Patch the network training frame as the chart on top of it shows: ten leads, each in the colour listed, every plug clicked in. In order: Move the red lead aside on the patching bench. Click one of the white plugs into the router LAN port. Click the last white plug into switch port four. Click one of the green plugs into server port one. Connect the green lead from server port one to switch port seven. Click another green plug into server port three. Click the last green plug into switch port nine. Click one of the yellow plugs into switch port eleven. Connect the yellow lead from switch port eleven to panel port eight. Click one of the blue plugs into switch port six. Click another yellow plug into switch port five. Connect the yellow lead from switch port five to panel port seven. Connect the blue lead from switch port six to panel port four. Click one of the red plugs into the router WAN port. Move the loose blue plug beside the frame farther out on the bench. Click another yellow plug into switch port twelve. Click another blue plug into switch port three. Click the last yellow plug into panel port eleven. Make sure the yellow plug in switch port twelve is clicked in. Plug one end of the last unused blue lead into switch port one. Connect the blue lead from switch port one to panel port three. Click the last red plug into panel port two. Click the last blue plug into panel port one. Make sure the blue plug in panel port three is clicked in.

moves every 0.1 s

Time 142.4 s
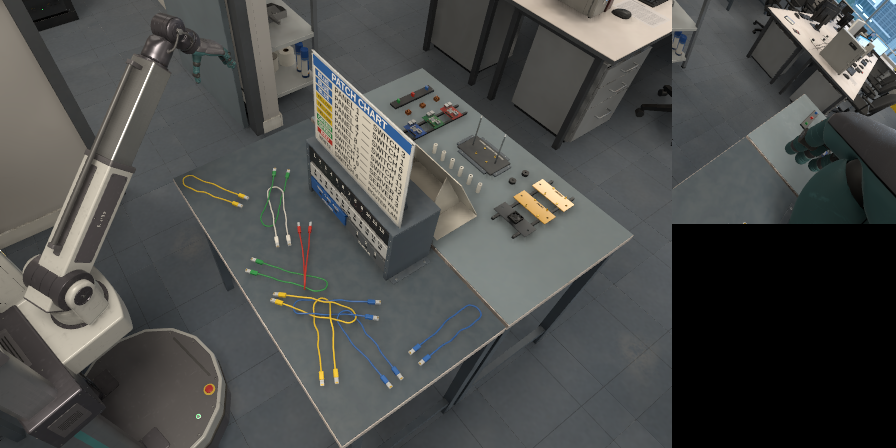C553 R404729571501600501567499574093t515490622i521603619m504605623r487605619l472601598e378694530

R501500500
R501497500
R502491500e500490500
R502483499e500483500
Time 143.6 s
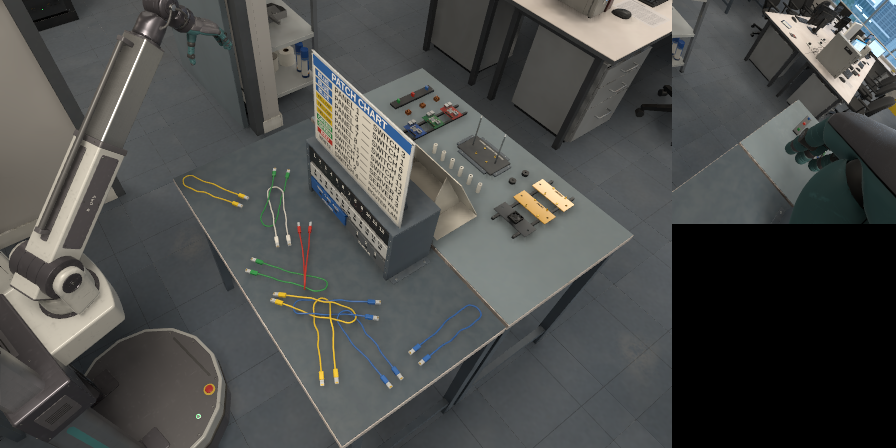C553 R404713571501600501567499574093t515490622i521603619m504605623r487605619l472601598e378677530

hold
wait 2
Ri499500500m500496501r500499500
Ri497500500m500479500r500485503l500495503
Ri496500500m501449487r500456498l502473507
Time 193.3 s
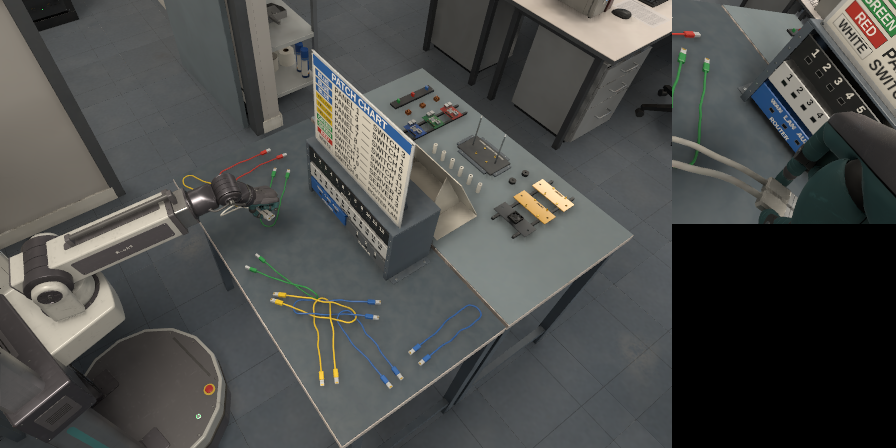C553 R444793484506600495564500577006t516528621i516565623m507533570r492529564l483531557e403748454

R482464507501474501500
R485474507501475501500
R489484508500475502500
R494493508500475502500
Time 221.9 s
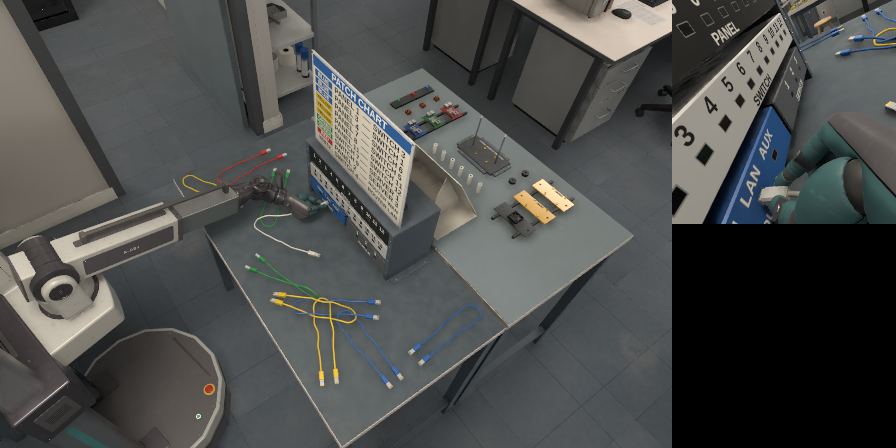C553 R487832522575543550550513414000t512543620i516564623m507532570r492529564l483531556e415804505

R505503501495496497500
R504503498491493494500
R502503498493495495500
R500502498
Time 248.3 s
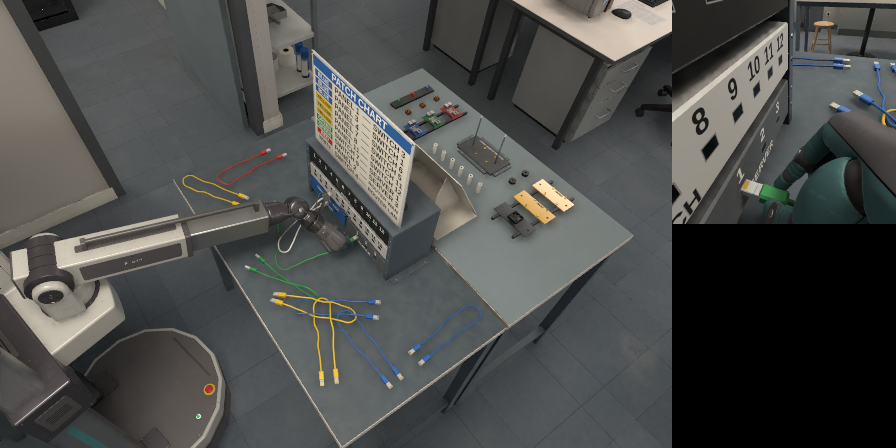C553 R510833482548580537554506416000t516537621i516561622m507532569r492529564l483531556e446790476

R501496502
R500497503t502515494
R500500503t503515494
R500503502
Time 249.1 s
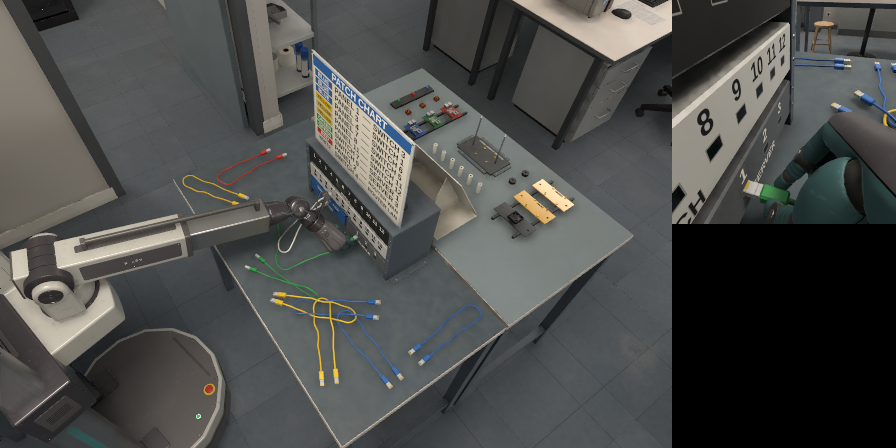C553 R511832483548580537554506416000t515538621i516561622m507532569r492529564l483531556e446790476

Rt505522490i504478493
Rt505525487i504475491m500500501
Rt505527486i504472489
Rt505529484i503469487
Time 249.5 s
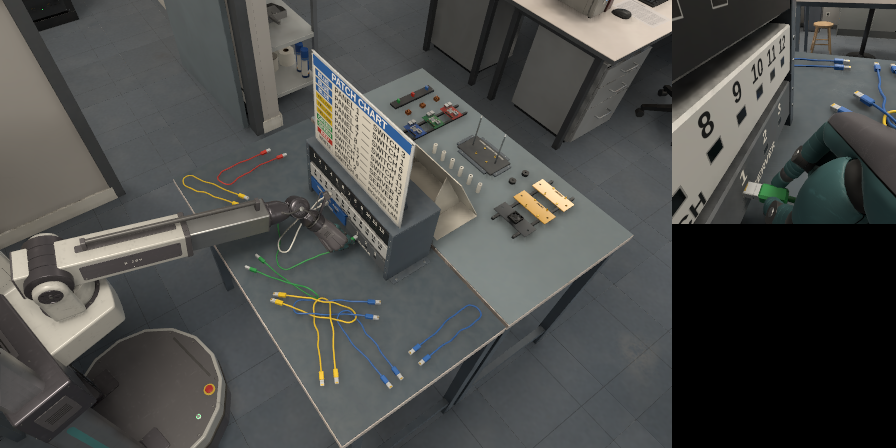C553 R511832483548580537554506416000t516538621i518561622m507532570r492529564l483531556e447790477

hold
Rt506529483i505470487
Rt506530483i505471488
R501500501500500498500t508538475i508461480r500500499l501500501
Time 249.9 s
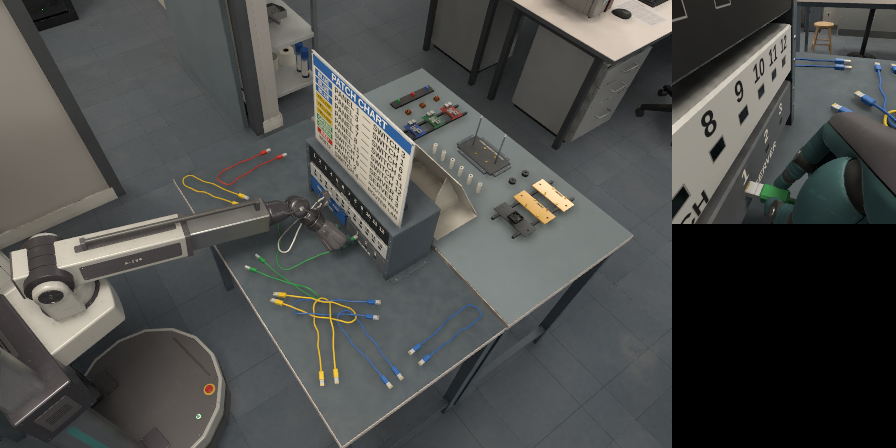C553 R511832483548579537554506416000t516539621i516561622m507532570r492529564l483531556e447790477

R501500502499498494500t508539473i509459478
R501501502501498488500i509458476
R501503501508500481500i509458477
R501504500514501477500
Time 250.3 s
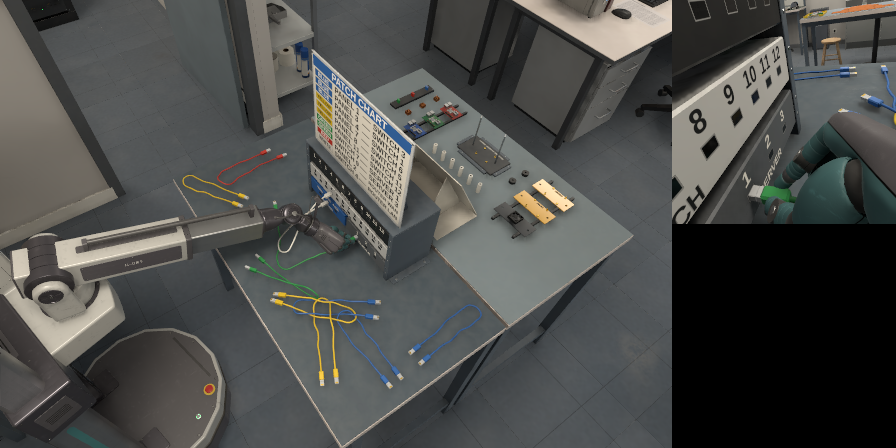C553 R512832483564564542555500417000t515539620i516561622m507532570r492529564l483531556e441796475

R500504500517501476500t508536475i508460479m500500499
R501503502514500482500t508531481i507467485
R502502503508500492500t504527487i506469487
R503500504504502499500t503523490i505473490
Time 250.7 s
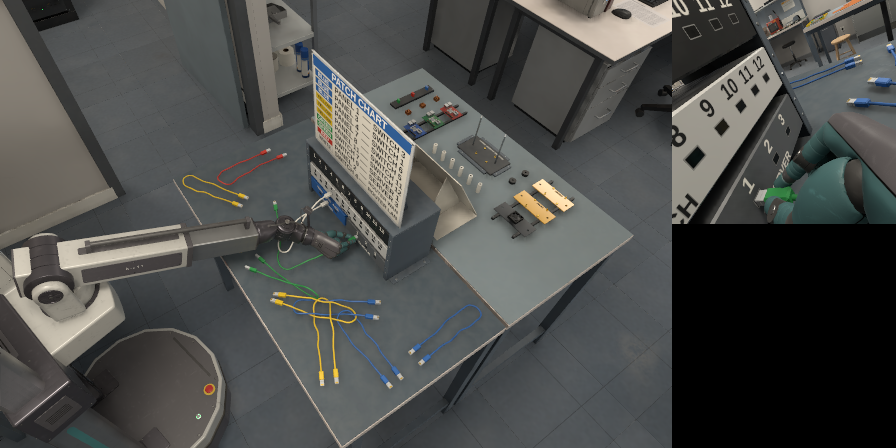C553 R512832484575543551555503416000t515539621i516561622m507532570r492529564l483531556e436807471

R503500505504502502500t503527487i506468487
R503500506504502503500t506531482i507466483
R502501507503502503500t508535479i508463480
R502501507503502502500t508538475i509460476
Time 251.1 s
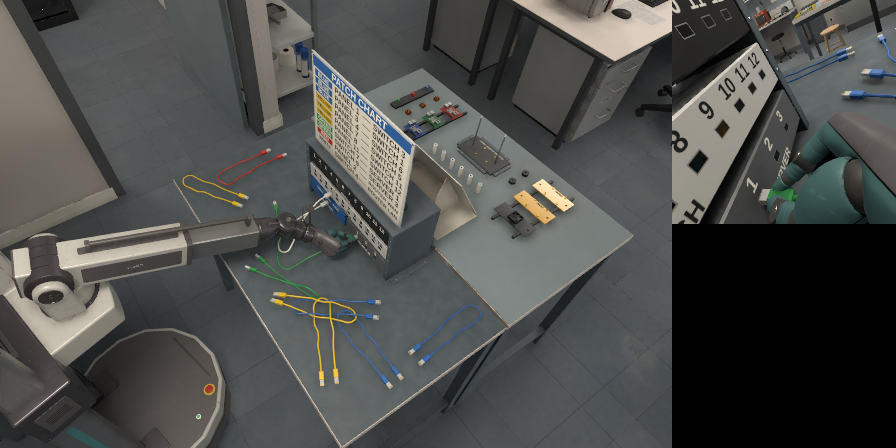C553 R512832485575543550552510415000t514542621i516558621m507532569r492529564l483531556e436805473

R505502506502501502500t508539474i509458474
R507502505502500502500
R508501503502500501500
R508500504
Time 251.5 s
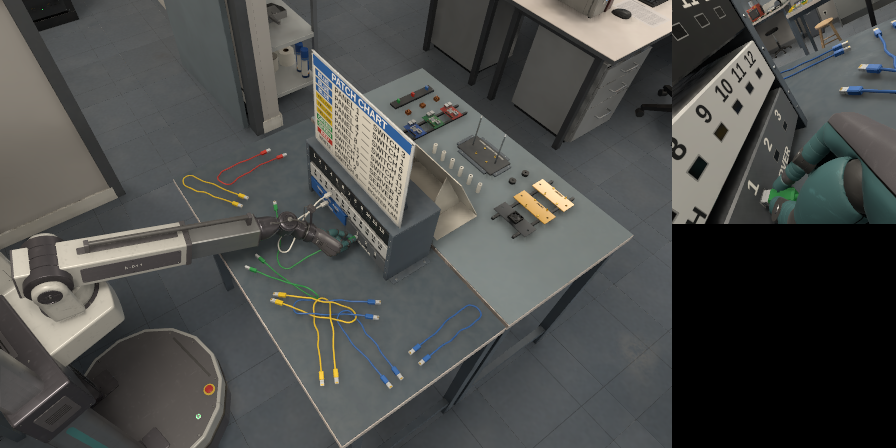C553 R513832485575542551550513415000t511542621i516559622m507532569r492529564l483531556e438805473

R507500507
R505501509
R504502511
hold
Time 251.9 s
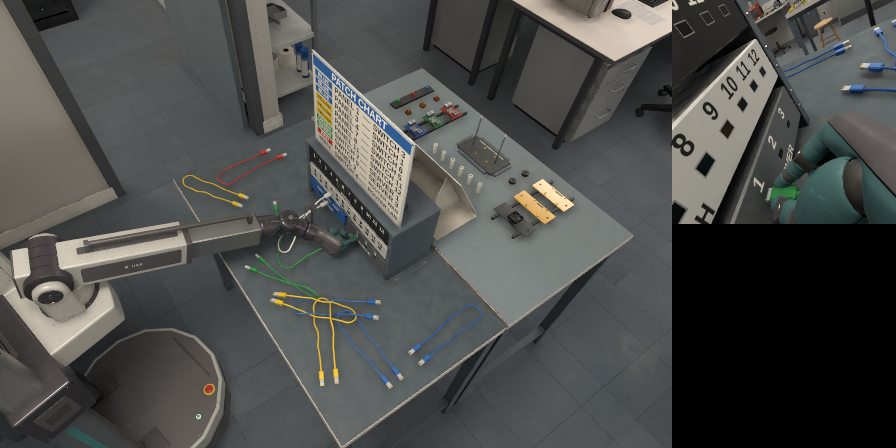C553 R513832486575542550550513414000t511544620i516562622m507533570r492529564l483531556e438804475

R505502505
hold
R505502504
hold
hold
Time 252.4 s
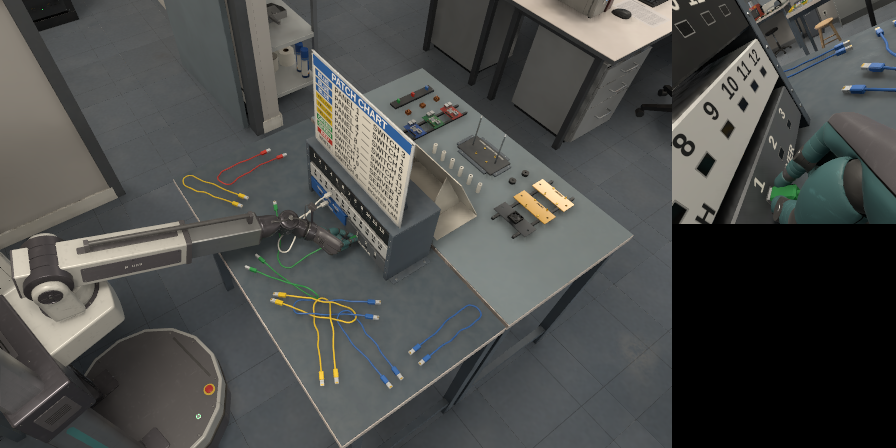C553 R513832486575542551550513414000t511543620i516564622m507533570r492529564l483531556e438805475

R504503501495497497500i510452472
R504503498490494494500
R502503498493495496500
R500502498
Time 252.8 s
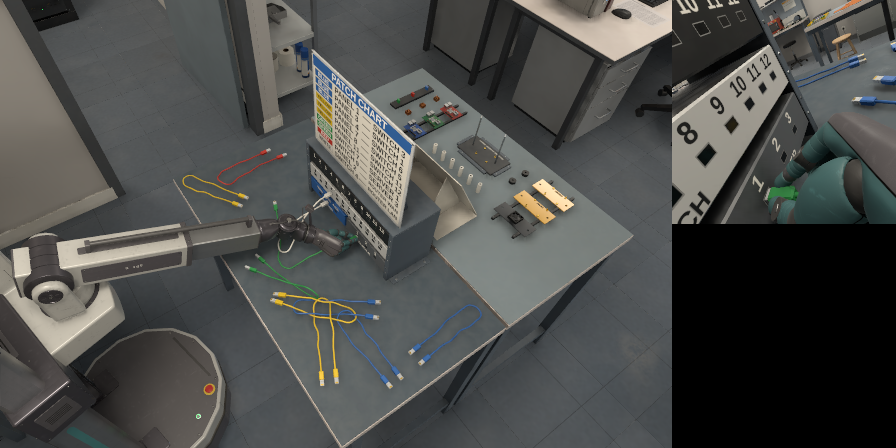C553 R513832485575543551556503417000t513542621i516563622m507533570r492529564l483531556e437807473

R500502498499500500500
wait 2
R500501499i509455475l500500501
R499500498t507529483i507463483m500500503r499500502l500500502
Rt503506495i502485496m500501510r499501509l500500509
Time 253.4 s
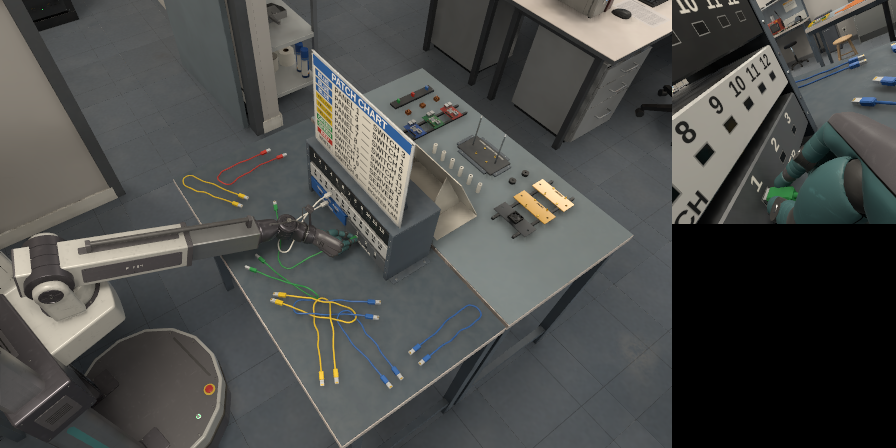C553 R513832485575543551556502417000t513541622i516563622m507533570r492529564l483531557e437807472

R499499498t502489500i499503500m500501513r499501508l500501512
R497498497t502487500i499506500m499503512r500501505l500501508
R494496496t501488501i498507501m499503508r500501503l500501505
R488490494t500494501r500501503l500501504
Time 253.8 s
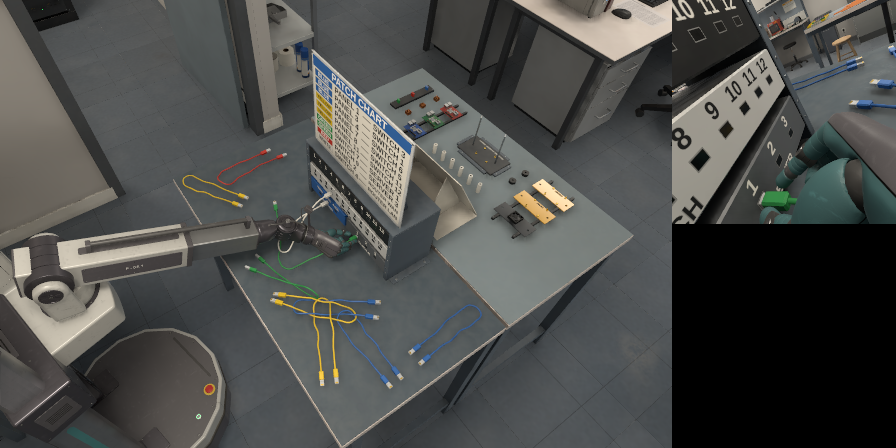C553 R512832484575543551555502417005t515530621i515566622m506535584r492530574l482531566e435806471

R480485493498497501500t500499500i500501500m500501502r500501503l500501503
R466485501494489504500r500501503l500501503
R455489512491481508500i500499500
R450493518489477508500t500501500
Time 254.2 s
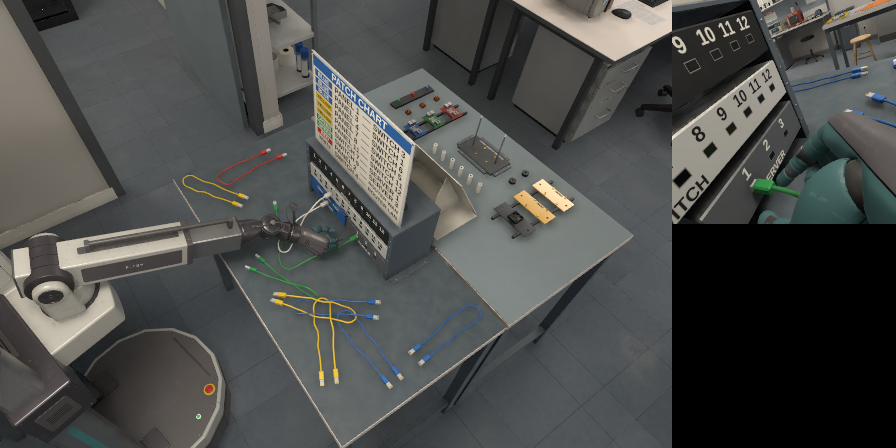C553 R497826485564551558567499426010t515527622i515568623m506536587r492531578l482532570e423798466

R450495520488475506500
R450496520489475504500
R449498521490475503500
R450501523490473503500
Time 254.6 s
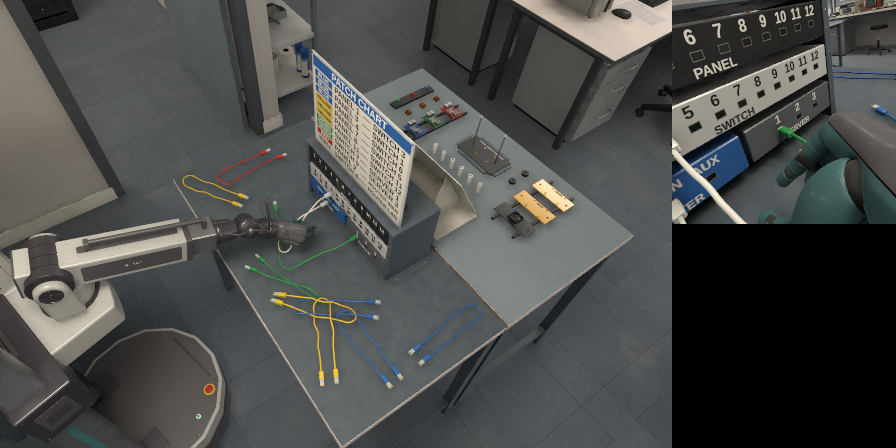C553 R474824493538565566589494455009t515528622i515568623m506536587r492531579l482532570e407791461

R452505525490471504500
R455510529491469505500
R459515532493468505500
R466517531494470505500
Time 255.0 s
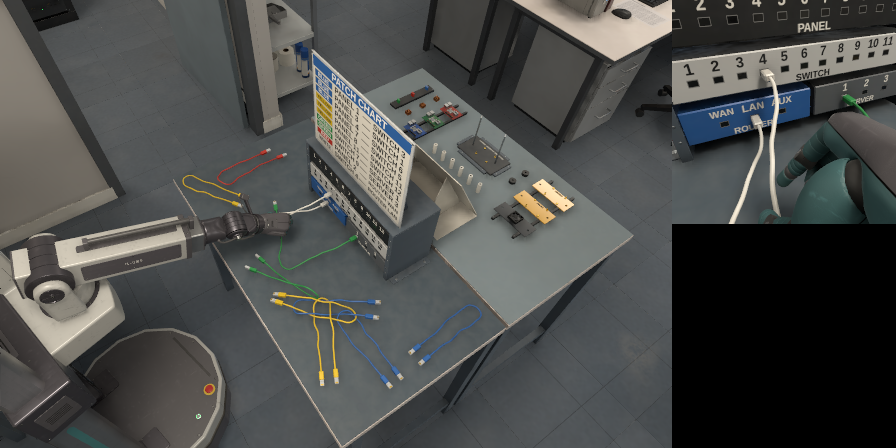C553 R453829505505576565600495497009t515528622i515568623m506536587r492531579l482532570e400790460

R473515525495474505500
R485509515497484503500
hold
R500501501
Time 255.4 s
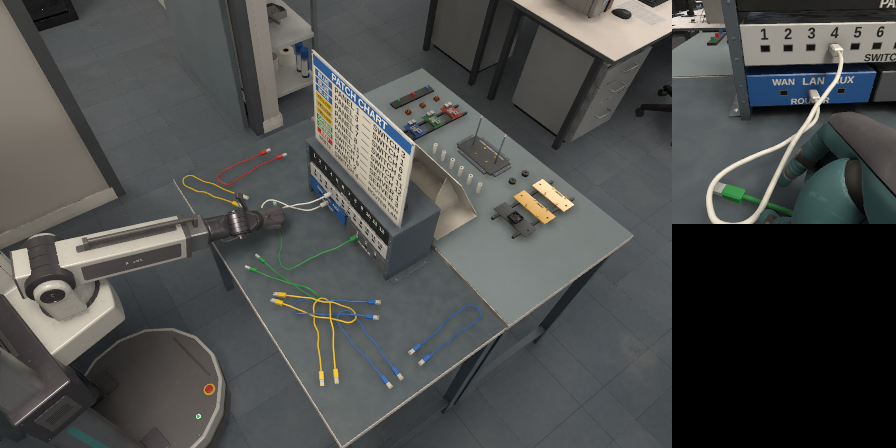C553 R445833511487579560598499521009t515528622i515568623m506536587r492531579l482532570e402791462

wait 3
R501501501
hold
R501501501
hold
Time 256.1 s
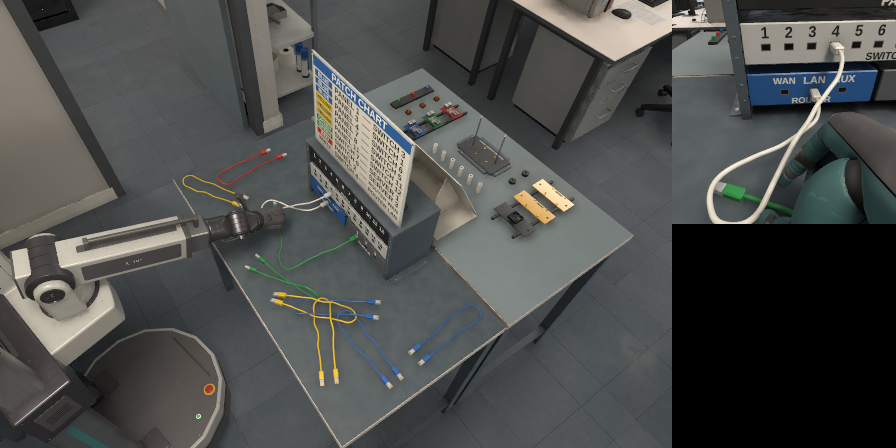C553 R445833512487579560598500522009t515528622i515568623m506536587r492531579l482532570e403791462

hold
R501505512
R502511523
R502513527
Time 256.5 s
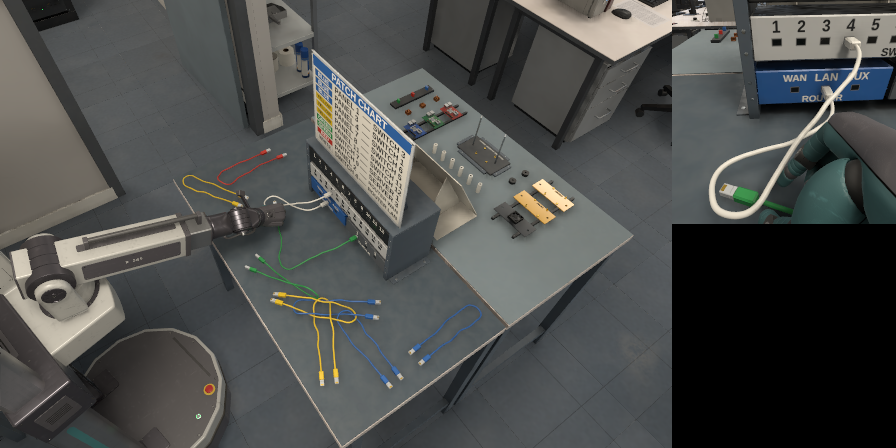C553 R445836518487579560598500522009t515528622i515568623m506536587r492531579l482532570e404793466

R502513526500501500500
R501517522
R500520516
R500515508
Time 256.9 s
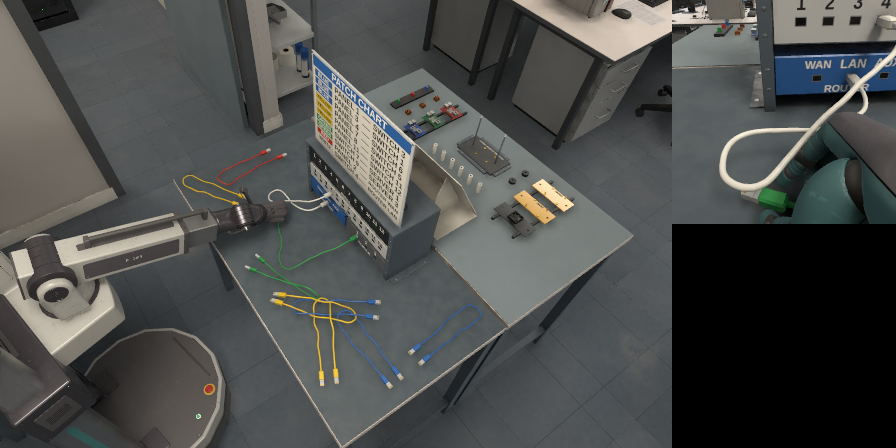C553 R445844526487579560598500521009t515528622i515568623m506536587r492531579l482532570e404799475

R501508502
hold
Rt498499501
hold
Rt497499501
hold
Rt496499500
R500502502
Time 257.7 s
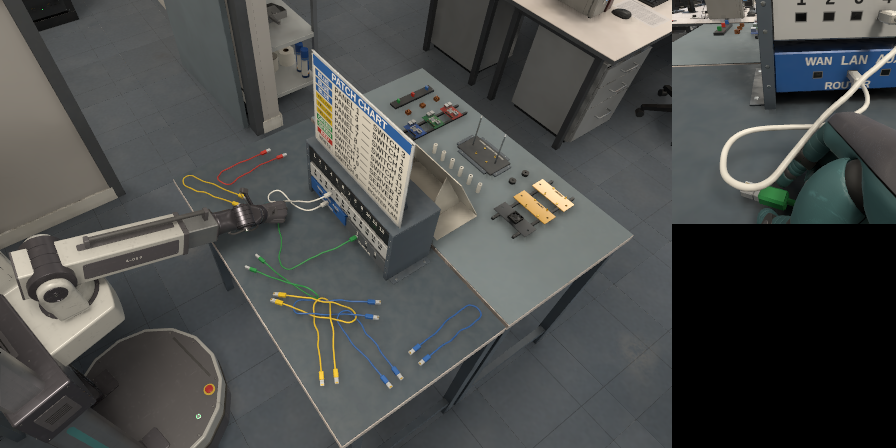C553 R445844526487579560598500521009t517528622i515568623m506536587r492531579l482532570e405800475

hold
Rt496499500
hold
Rt495498501
Rt497500501i500497500
Rt499504500i501494499
hold
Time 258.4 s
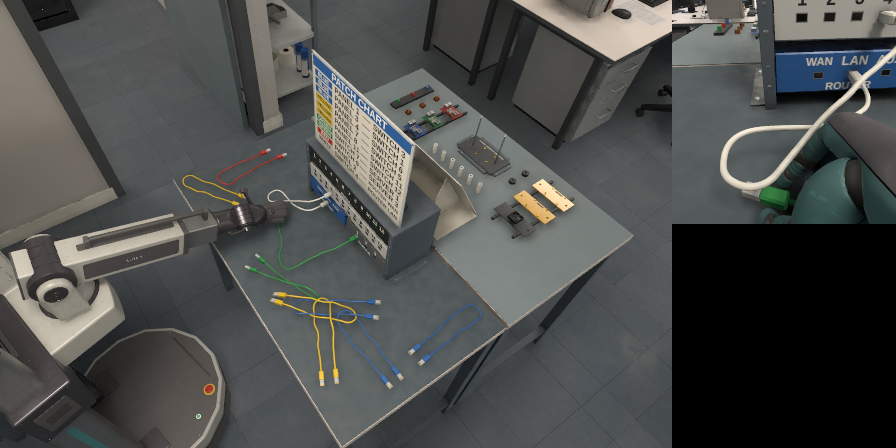C553 R445844526487579560598500521007t516529622i515565623m506536587r492531579l482532570e405800475

Rt499505500
Ri500501500
Rt499505500i500503501
Rt499506500
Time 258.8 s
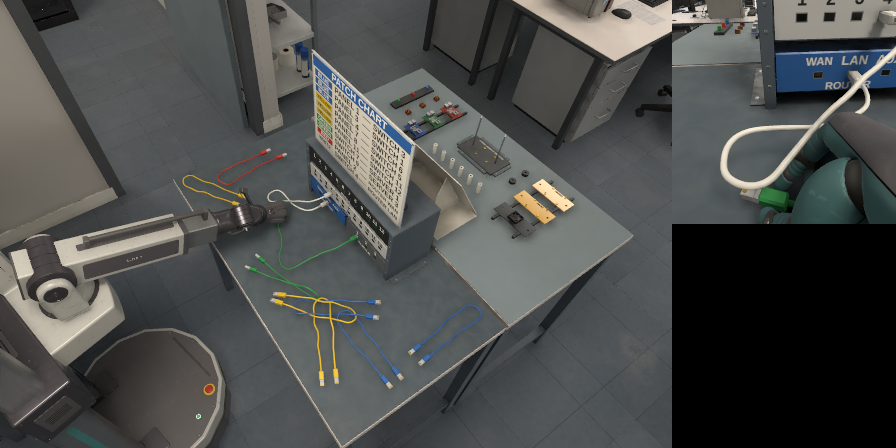C553 R445844526487579560598500521005t516530623i516563622m506536587r492531579l482532570e405800475

Rt499507499i500501500
Rt499508499i500498500
Rt498508499
Rt498508499i499500500
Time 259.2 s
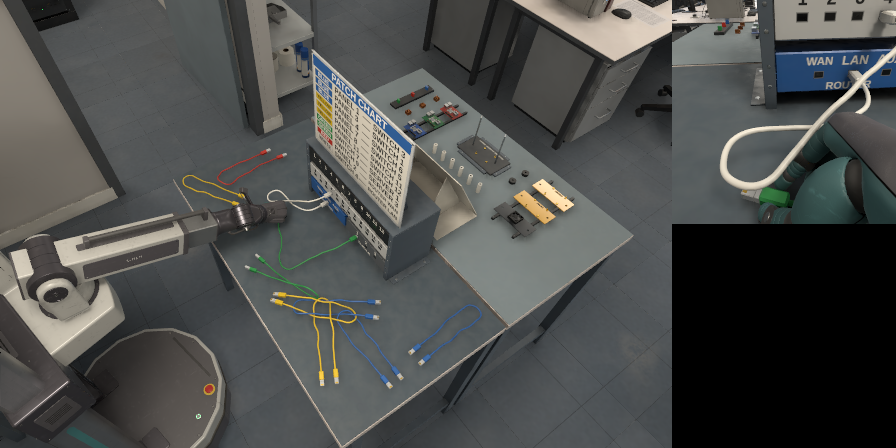C553 R445844526487579560598500521001t517533623i516563622m506536587r492531579l482532570e405800475

Rt498507499i500498500
Rt498508498i501496499
Rt498508498i501495499
Rt498504498i500501500
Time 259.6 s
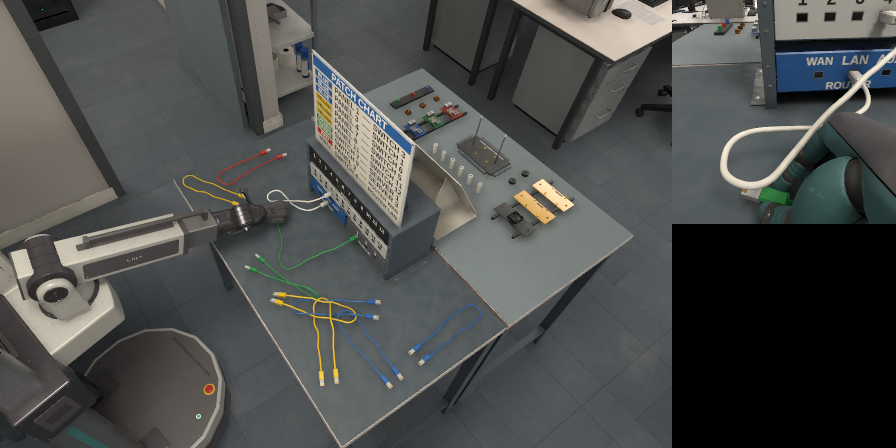C553 R445844526487579560598500521000t518534624i516561622m506536587r492531579l482532570e405800475

Rt499516494i501490498m500499498r500499497l501500499
Rt500527488i503478493m500498496r500499496l501499496
Rt502533483i506470488m500498496r500499496
Rt502534482i506470487m500498496r500499496l502499496
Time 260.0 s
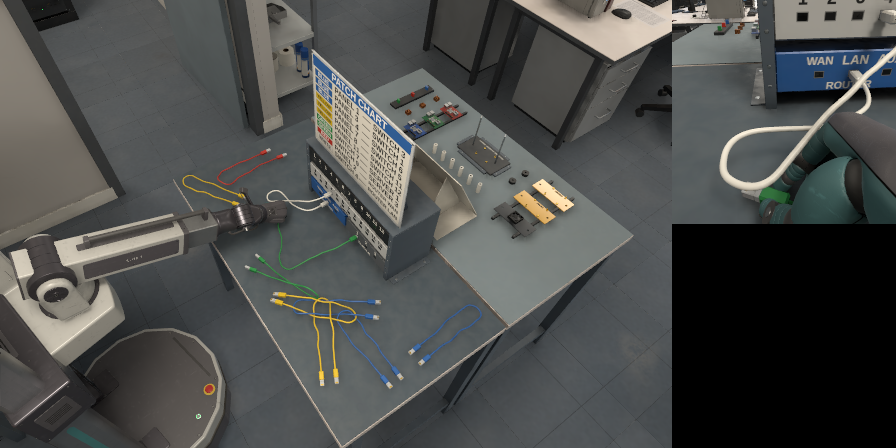C553 R445844527487579560598500521000t518536623i516559622m506534583r492530575l483531566e405800475

Rm500498496r500499496l502500496
Rm500499496r500499496l501500496
Ri506470487m501499496r500499496l501499496
Rt502534482m501499496r500499496l500499496
Rm500499496r500499496
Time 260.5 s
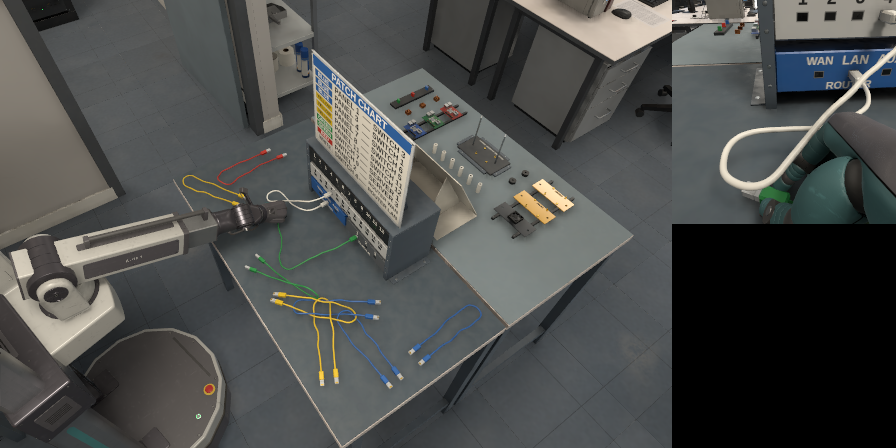C553 R445844526487579560598500521000t518537623i516559622m507532577r492529570l484530560e405800475

R502503500m500499496r500499496l500500498
R502504500m500499496r500499496l500501498
R501501501
R501497501m500500498r500500497
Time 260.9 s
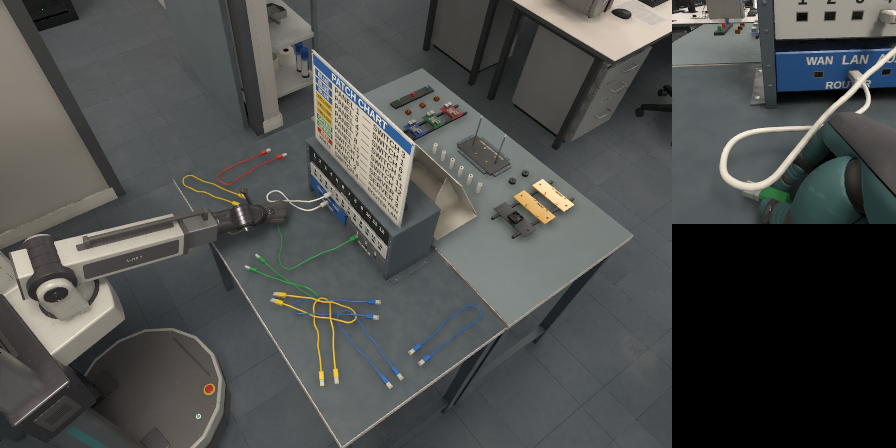C553 R445844526487579560598500521000t518537623i516559622m507531572r492528566l483531557e405800475

R501492501
R501488500t500527487i504477491m500501498r500501498l501500500
R501489500t499519493i502486496m500501498r500501497
R501492500
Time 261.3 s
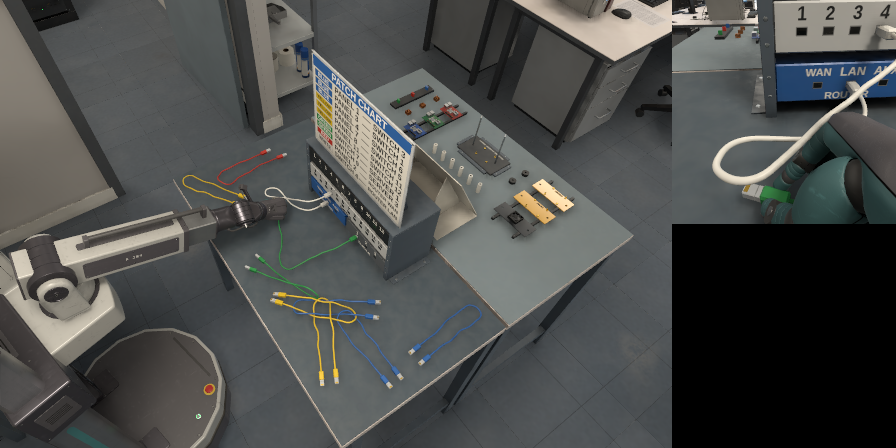C553 R445840526487579560598500521000t517537623i516560622m507532570r492529564l484531556e404797475

hold
hold
hold
hold
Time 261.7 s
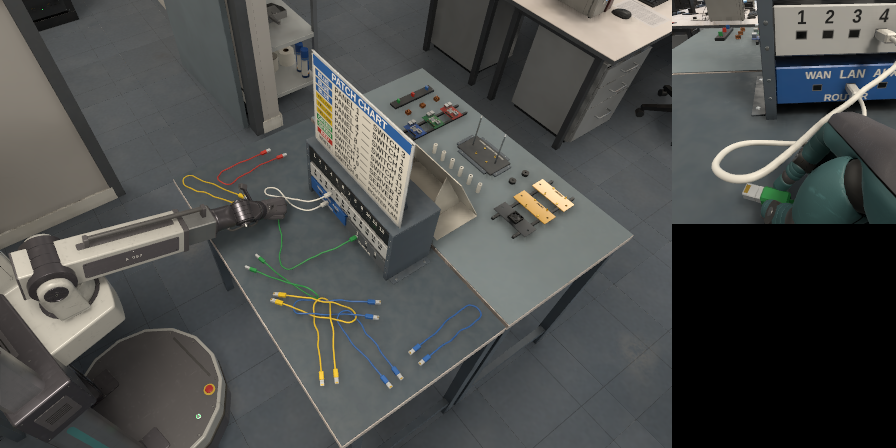C553 R445839526487579560598500521000t516537623i516560622m507532570r492529564l483531556e404796475

R493490487497507505500
R486480475494514511500
R481479471492519514500t501521491i503483495l500500501
R480481475491522514500t501524489i503480493
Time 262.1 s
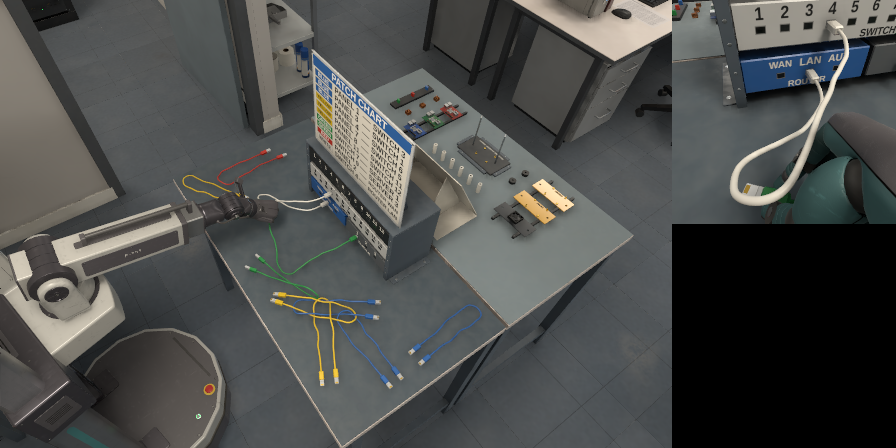C553 R438832516487582556599517498000t516537623i516560622m507532570r492529564l483531556e398786472

R482480487492522510500t502527488i504477492
R487479500493519506500t503529486i505474490
R493486504495512503500t504532483i505471488
Rt505534481i506469486
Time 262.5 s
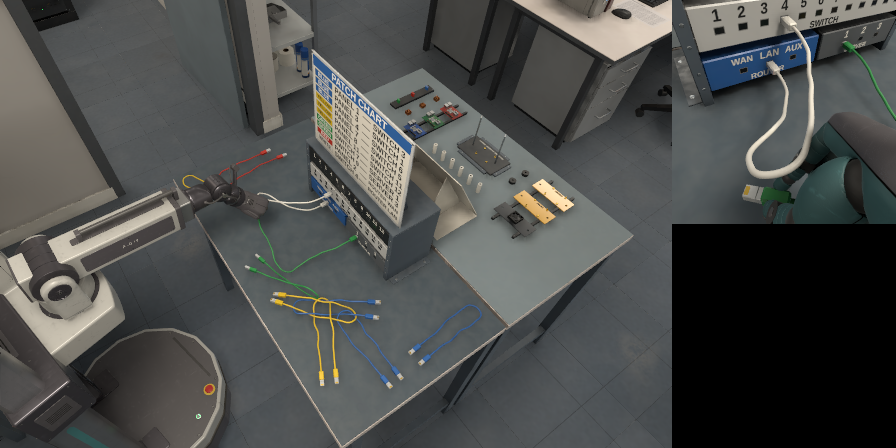C553 R434825515493585552594523474000t515537623i517560622m507532570r492529564l483531556e390776477

Rt504531484i505472488
Rt503523490i503480493l501500500
Rt502518493i502485496
hold
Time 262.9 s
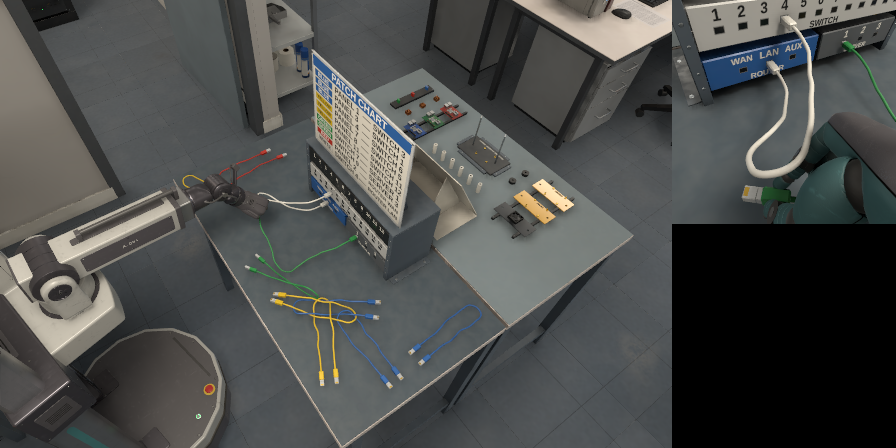C553 R434825515493585552594523475000t514538623i517561622m507532570r492529564l483531556e390776478

B499496500
Rl500500501 B495486500
B491475500
B488465500
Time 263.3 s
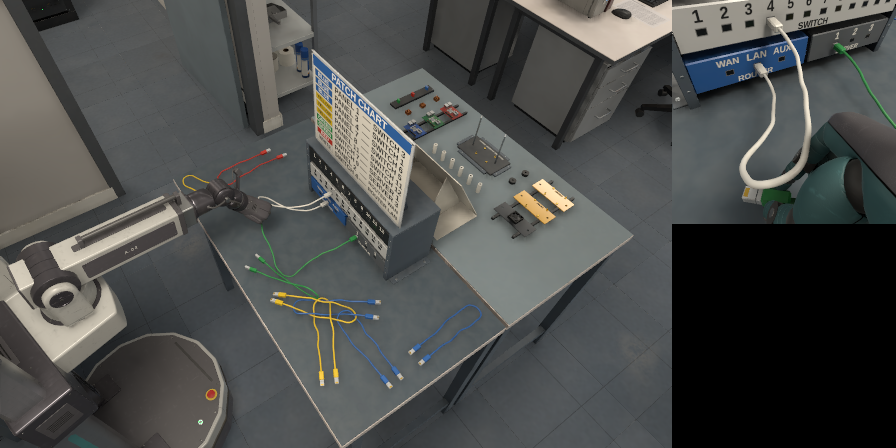C553 R438825508493585552594523475000t514537623i516560622m507532570r492529563l483531556e393776472

B486457500
B484452500
B484450501
B484452501
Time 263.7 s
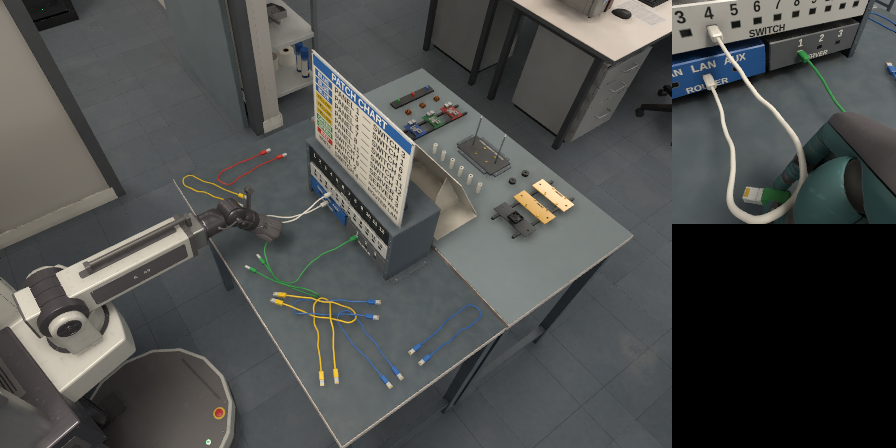C553 R447825491493585552594523475000t514537623i516560622m507532570r492529563l483531556e404776454

B486457500
B488465500
R500500502 B492476500
B496488500
